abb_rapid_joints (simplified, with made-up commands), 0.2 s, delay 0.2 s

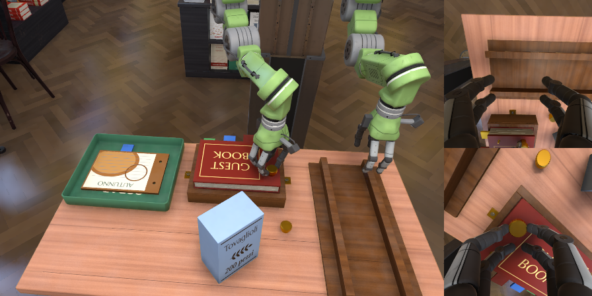R joints -20 -25 86 43 134 129 -161, 456 -63 938, 0 0 -100, 70 -71 0, 26, tips 18 -21 147, 18 21 146, -18 13 144, -18 -12 144. L joints 1 -33 85 63 65 -154 -114, 435 204 984, 0 -1 -100, 100 4 0, 79, tips 18 48 146, 18 -48 146, -18 -48 147, -18 48 146. Torso joints 772. Base. Camera 1095 -113 1609, -71 -9 -69, -12 99 0
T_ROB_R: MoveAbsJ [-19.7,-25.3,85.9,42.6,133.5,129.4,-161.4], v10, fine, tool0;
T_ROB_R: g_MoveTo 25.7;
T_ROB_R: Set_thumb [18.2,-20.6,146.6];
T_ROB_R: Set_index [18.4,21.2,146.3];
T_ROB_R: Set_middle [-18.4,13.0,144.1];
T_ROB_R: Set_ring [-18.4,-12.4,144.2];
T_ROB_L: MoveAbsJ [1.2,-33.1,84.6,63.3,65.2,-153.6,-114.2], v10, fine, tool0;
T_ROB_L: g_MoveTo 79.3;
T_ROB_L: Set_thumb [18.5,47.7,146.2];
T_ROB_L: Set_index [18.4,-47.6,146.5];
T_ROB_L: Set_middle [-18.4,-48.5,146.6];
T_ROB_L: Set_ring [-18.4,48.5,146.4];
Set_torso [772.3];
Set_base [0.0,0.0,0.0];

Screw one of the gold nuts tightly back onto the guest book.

T_ROB_R: MoveAbsJ [-21.6,-23.5,79.3,50.1,130.3,133.9,-122.3], v150, fine, tool0;
T_ROB_R: g_MoveTo 10.8;
T_ROB_R: Set_thumb [18.3,-14.3,144.9];
T_ROB_R: Set_index [18.4,12.8,143.9];
T_ROB_R: Set_middle [-18.4,12.5,144.1];
T_ROB_R: Set_ring [-18.4,-11.9,144.1];
T_ROB_L: MoveAbsJ [1.2,-33.1,84.5,63.3,65.2,-153.6,-114.2], v10, fine, tool0;
T_ROB_L: g_MoveTo 79.4;
T_ROB_L: Set_thumb [18.5,47.8,146.2];
T_ROB_L: Set_index [18.4,-47.9,146.5];
T_ROB_L: Set_middle [-18.4,-48.4,146.7];
T_ROB_L: Set_ring [-18.4,48.6,146.3];
Set_base [0.0,0.1,0.0];
